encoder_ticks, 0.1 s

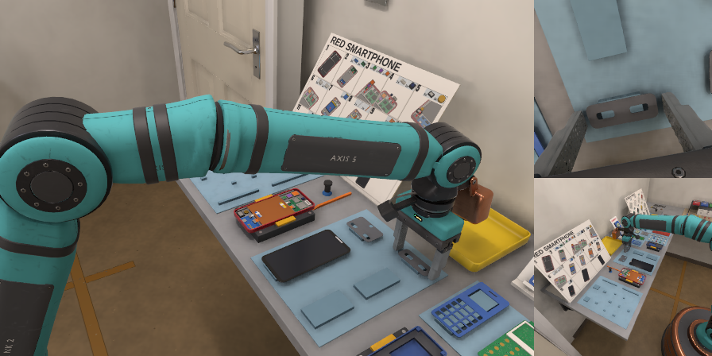R joints 25 20 84 0 76 -15, 777 -334 19, 0 0 -100, 17 99 0, 77. Camera 195 -590 594, 53 63 -57, 76 -65 0
2332,2272,3003,2047,2915,1877,77

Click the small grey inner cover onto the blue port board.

2333,2273,3001,2048,2916,1876,67
